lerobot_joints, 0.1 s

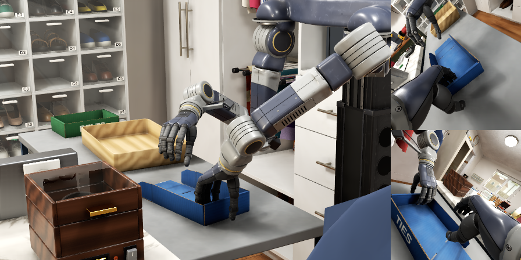R joints 5 15 -19 107 34 -61 -23, 509 1 971, 31 36 -88, 68 56 47, 59, tips 15 10 125, 21 84 126, 4 84 126, -12 85 121, -28 86 110. L joints 42 98 -129 76 -25 45 90, 497 192 890, -1 2 -100, -9 100 2, 54, tips 15 -12 124, 21 -82 125, 4 -81 125, -13 -82 122, -28 -84 109. Torso joints 606. Base. Camera 1221 1448 1466, -45 -86 -25, -88 47 -2
{"right_j1.pos": 4.9, "right_j2.pos": 14.5, "right_j3.pos": -19.0, "right_j4.pos": 106.5, "right_j5.pos": 33.8, "right_j6.pos": -60.7, "right_j7.pos": -22.7, "right_grip.pos": 61, "right_thumb_x.pos": 14.9, "right_thumb_y.pos": 10.3, "right_thumb_z.pos": 124.6, "right_index_x.pos": 20.7, "right_index_y.pos": 84.1, "right_index_z.pos": 125.6, "right_middle_x.pos": 3.9, "right_middle_y.pos": 84.2, "right_middle_z.pos": 125.6, "right_ring_x.pos": -12.1, "right_ring_y.pos": 84.6, "right_ring_z.pos": 121.5, "right_little_x.pos": -27.5, "right_little_y.pos": 86.2, "right_little_z.pos": 109.7, "left_j1.pos": 42.0, "left_j2.pos": 97.7, "left_j3.pos": -129.0, "left_j4.pos": 76.0, "left_j5.pos": -24.7, "left_j6.pos": 45.2, "left_j7.pos": 90.3, "left_grip.pos": 56, "left_thumb_x.pos": 14.6, "left_thumb_y.pos": -12.3, "left_thumb_z.pos": 124.1, "left_index_x.pos": 21.0, "left_index_y.pos": -81.5, "left_index_z.pos": 125.2, "left_middle_x.pos": 3.7, "left_middle_y.pos": -81.5, "left_middle_z.pos": 125.1, "left_ring_x.pos": -12.9, "left_ring_y.pos": -82.1, "left_ring_z.pos": 121.9, "left_little_x.pos": -27.7, "left_little_y.pos": -84.1, "left_little_z.pos": 109.1, "t1.pos": 606.0, "forward.pos": 0.0, "left.pos": 0.0, "turn_left.pos": 0.0}

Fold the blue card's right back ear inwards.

{"right_j1.pos": 8.9, "right_j2.pos": 19.4, "right_j3.pos": -17.3, "right_j4.pos": 97.5, "right_j5.pos": 49.2, "right_j6.pos": -61.3, "right_j7.pos": -37.6, "right_grip.pos": 60, "right_thumb_x.pos": 15.4, "right_thumb_y.pos": 10.5, "right_thumb_z.pos": 124.7, "right_index_x.pos": 20.7, "right_index_y.pos": 83.9, "right_index_z.pos": 125.9, "right_middle_x.pos": 3.9, "right_middle_y.pos": 82.6, "right_middle_z.pos": 125.6, "right_ring_x.pos": -12.1, "right_ring_y.pos": 83.1, "right_ring_z.pos": 121.5, "right_little_x.pos": -27.5, "right_little_y.pos": 84.2, "right_little_z.pos": 108.7, "left_j1.pos": 39.2, "left_j2.pos": 99.8, "left_j3.pos": -131.0, "left_j4.pos": 79.2, "left_j5.pos": -24.4, "left_j6.pos": 38.5, "left_j7.pos": 97.1, "left_grip.pos": 63, "left_thumb_x.pos": 14.6, "left_thumb_y.pos": -8.3, "left_thumb_z.pos": 124.1, "left_index_x.pos": 21.0, "left_index_y.pos": -84.5, "left_index_z.pos": 125.2, "left_middle_x.pos": 3.7, "left_middle_y.pos": -85.5, "left_middle_z.pos": 125.1, "left_ring_x.pos": -12.9, "left_ring_y.pos": -86.1, "left_ring_z.pos": 121.9, "left_little_x.pos": -27.7, "left_little_y.pos": -87.2, "left_little_z.pos": 109.1, "t1.pos": 606.1, "forward.pos": 0.0, "left.pos": 0.0, "turn_left.pos": 0.0}
